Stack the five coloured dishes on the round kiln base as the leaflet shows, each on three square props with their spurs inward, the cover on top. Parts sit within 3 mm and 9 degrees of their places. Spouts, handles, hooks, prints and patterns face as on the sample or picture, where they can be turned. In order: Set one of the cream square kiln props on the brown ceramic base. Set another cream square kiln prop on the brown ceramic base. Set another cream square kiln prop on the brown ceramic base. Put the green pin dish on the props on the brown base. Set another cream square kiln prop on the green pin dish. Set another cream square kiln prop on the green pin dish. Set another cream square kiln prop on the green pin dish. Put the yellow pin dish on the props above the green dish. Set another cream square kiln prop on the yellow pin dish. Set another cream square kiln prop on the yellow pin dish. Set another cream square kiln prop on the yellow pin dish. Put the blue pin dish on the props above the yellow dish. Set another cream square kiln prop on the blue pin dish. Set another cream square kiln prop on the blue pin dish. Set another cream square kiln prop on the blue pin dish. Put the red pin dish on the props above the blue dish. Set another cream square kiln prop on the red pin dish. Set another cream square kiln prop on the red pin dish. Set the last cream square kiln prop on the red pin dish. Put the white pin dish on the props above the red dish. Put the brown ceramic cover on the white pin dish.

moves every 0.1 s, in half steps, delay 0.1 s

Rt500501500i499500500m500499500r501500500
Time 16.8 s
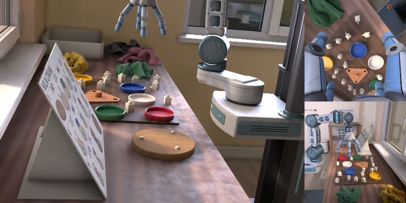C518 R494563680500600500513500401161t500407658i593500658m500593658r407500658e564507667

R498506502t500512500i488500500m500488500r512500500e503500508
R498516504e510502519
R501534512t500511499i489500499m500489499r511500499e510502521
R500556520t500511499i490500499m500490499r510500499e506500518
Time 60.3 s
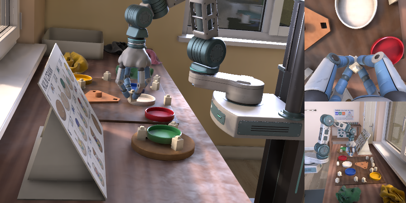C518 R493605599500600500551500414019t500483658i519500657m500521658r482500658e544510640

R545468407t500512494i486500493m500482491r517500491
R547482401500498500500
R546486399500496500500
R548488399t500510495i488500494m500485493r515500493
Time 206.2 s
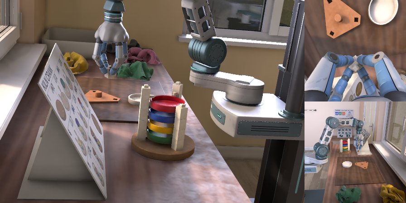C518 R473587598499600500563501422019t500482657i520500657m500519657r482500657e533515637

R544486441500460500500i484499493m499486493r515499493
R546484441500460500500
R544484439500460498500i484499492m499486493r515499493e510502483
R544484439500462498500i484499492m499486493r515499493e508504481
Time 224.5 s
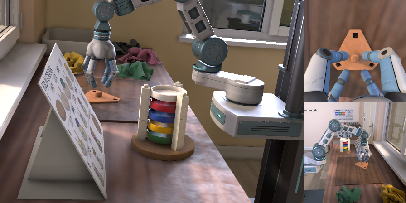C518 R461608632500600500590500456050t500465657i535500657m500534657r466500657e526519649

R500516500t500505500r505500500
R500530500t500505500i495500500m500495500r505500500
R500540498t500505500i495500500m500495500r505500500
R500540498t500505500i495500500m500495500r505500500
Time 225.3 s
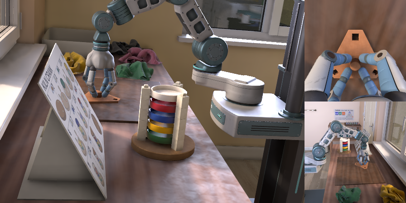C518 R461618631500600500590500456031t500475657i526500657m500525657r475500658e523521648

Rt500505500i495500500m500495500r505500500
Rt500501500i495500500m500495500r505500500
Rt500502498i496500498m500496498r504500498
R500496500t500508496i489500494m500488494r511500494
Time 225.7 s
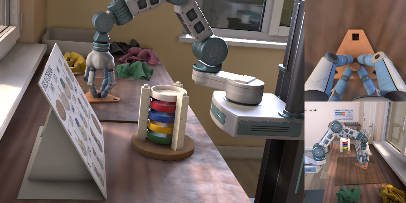C518 R461618631500600500590500456022t500480658i521500658m500521658r480500658e523521648

R500488500t500513493i481500489m500481489r519500489
R500470500t500514493i479500488m500479488r521500488
R502450498i480500489r520500489
R507432487500502500500m500480489
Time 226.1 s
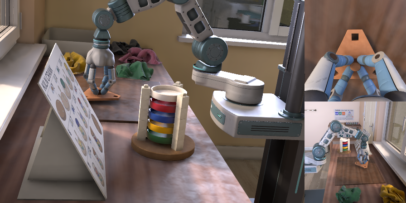C518 R460614631500600500590500456019t500481657i520500657m500519657r482500657e524520648

R519420468500504500500
R533420449500508500500
R543428431500516500500e539480486
R549438423500522500500
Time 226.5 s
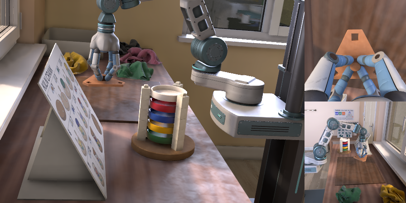C518 R464600625500600500589500453019t500481657i520500657m500519657r482500657e531515647

R550444419500524498500
R554448414500522498500
R554450414500522498500
R554450416500522498500
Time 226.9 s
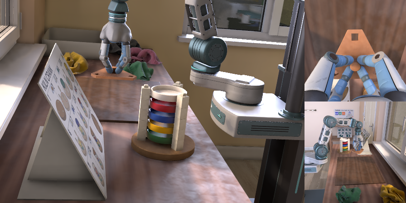C518 R476587606500600500579500438019t500481657i520500657m500519657r482500657e538512642

R552448417500524500500
R552450416500524500500
R554450416500522498500
R552452415500522498500
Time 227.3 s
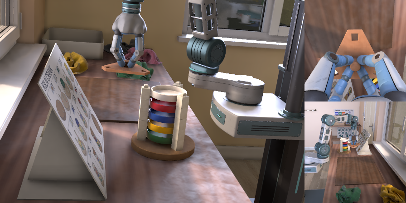C518 R488576589500600500567501425019t500481657i520500657m500519657r482500657e543510636

R554454414500524500500
R556458412500524500500
R556460412500522500500e499506454
R555466410500522500500
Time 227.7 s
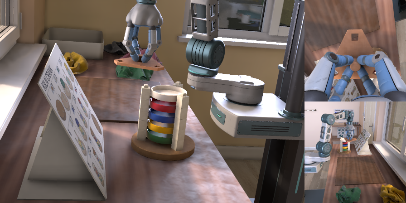C518 R499567570500600500553500415019t500481657i520500657m500519657r482500657e545509627

R556470412500522500500
R557478408500522500500
R557488408500520500500
R550498421500516500500
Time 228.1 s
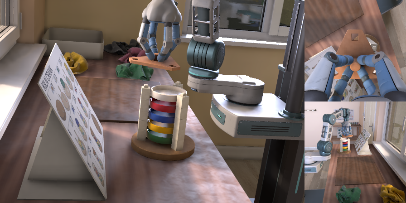C518 R509562554500600500541500409019t500481657i520500657m500519657r482500657e545511615

R542508436
R528514455498504500500
R516518476
R507514491
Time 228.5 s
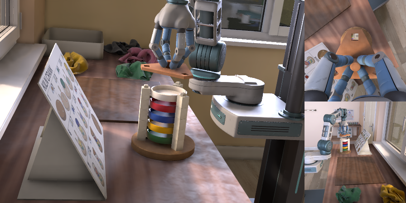C518 R519563539500600500533500406019t500481657i520500657m500519657r482500657e546512604

hold
hold
hold
R498504500
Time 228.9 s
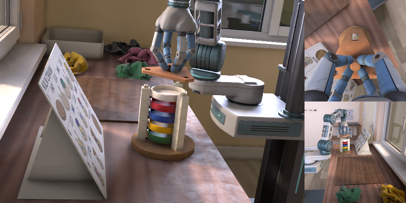C518 R519565538500600500533500406019t500481657i520500657m500519657r482500657e546512604

R498512500
R500522500
R500530500500502500500e508496501
R500532500e508494499
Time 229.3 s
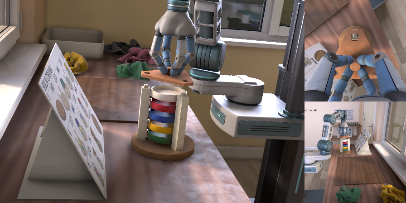C518 R519568538500600500533500406019t500481657i520500657m500519657r482500657e546512604

R500526500500502500500
R500520502
R500514502
R500512500
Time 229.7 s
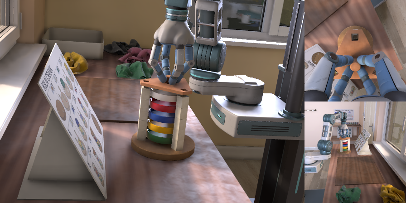C518 R519574538500600500532500405019t500481657i520500657m500519657r482500657e547512605

R500510500
Rt500512494i480499489m500479488r520499489
hold
hold
Rt500509496i485499492m500484492r515499492
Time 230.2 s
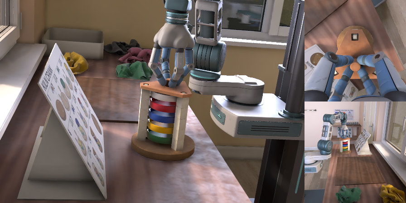C518 R519576538500600500532500405019t500481657i520500657m500519657r482500657e547512605

R500498500t500503499i495500498m500495498r505500498
R500490500t500499500i501500500m500501500r499500500
R500482500t500497500i503500500m500503500r497500500
R500464502t500495500i505500500m500505500r495500500
R500444502t500482500i517500500m500517500r482500500
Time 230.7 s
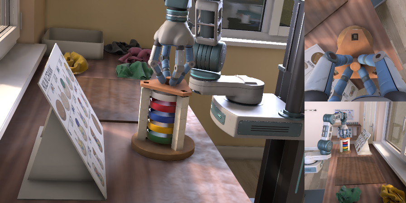C518 R519573538500600500532500405025t500479657i522500657m500522658r479500657e547512605

R507426511t500475500i527500500m500527500r472500500e518490494
R518414520t500468501i535500500m500535500r464500500e524486502
R532414535t500472500i529500500m500529500r471500500
R537422547t500482500
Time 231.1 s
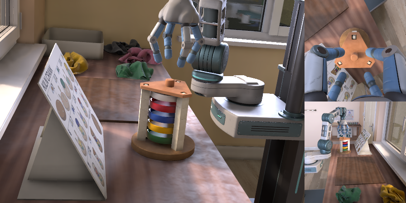C518 R522557541500600499532499405084t500448658i552500658m500551658r449500658e550510605

R537438549
R534452541
R525470530
R514482519
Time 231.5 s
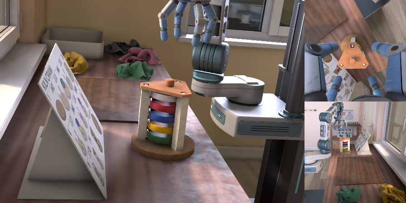C518 R529545550500600499532499405109t500436658i564500658m500564658r436500658e554508612

R507492507
hold
hold
hold
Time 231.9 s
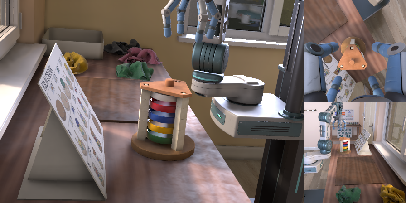C518 R530543552500600500532500405109t500436658i564500658m500564658r436500658e555508613

hold
hold
hold
hold
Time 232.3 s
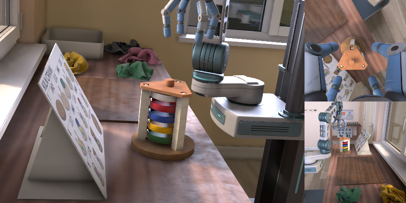C518 R530543552500600500532500405109t500436658i564500658m500564658r436500658e555508613

hold
hold
hold
hold
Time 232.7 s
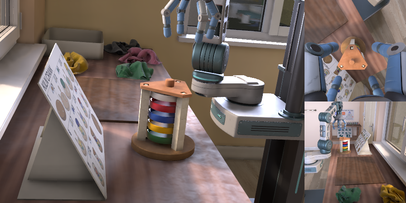C518 R530543552500600500532500405109t500436658i564500658m500564658r436500658e555508613

done
